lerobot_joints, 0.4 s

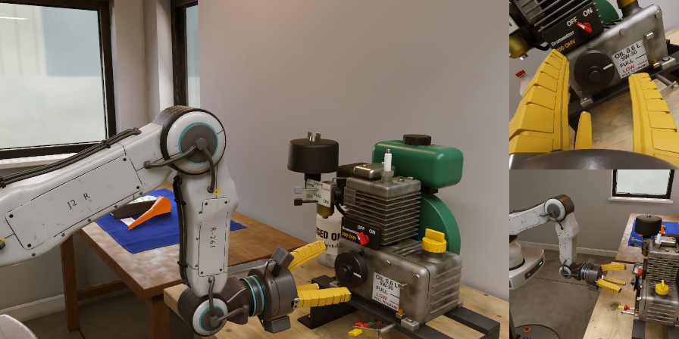R joints 6 60 124 -94 -168, 630 -59 996, 99 -10 0, -10 -97 -20, 80. Torso joints 526. Camera 79 -602 1346, 57 80 -20, 81 -58 0
{"j1.pos": 6.0, "j2.pos": 60.0, "j3.pos": 123.5, "j4.pos": -93.6, "j5.pos": -168.2, "grip.pos": 80, "t1.pos": 525.8}

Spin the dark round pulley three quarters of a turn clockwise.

{"j1.pos": 5.9, "j2.pos": 61.2, "j3.pos": 112.4, "j4.pos": -83.7, "j5.pos": -168.1, "grip.pos": 79, "t1.pos": 525.8}
